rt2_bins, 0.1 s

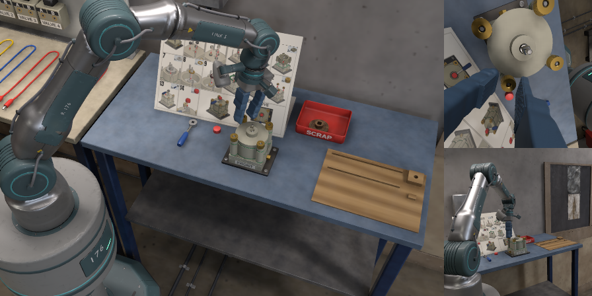R 434 399 120, -13 -16 -98, -60 -77 21, 29. Base. Camera 730 -508 1055, -24 62 -75, 94 35 -1

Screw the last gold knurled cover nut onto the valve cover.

0 130 128 128 128 128 171 172 128 128 128
